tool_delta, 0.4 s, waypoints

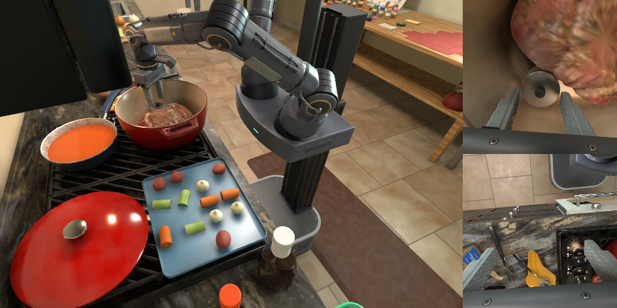R -149 273 1121, 0 100 0, 40 0 -92, 110. L -270 490 816, 0 100 0, -37 0 -93, 50. Base. Camera 575, 0 68 73, 100 0 0

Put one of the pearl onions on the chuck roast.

R500500500500500500500 L539531441500500499500 B500500500
